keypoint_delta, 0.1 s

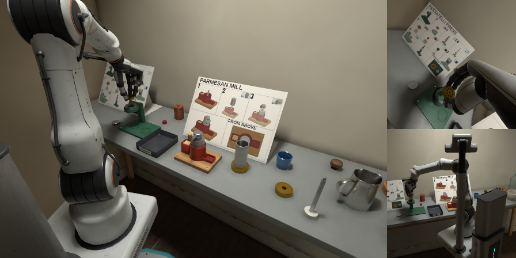R -323 375 975, 0 100 -1, 25 1 97, 35, tips 21 39 176, 34 95 178, 9 96 178, -14 61 79, -31 60 72. Base. Camera 1388, -1 51 86, 100 1 0

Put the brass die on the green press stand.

R500501500503500514495500486t501512497i499494499m500493498r500500500l501500500
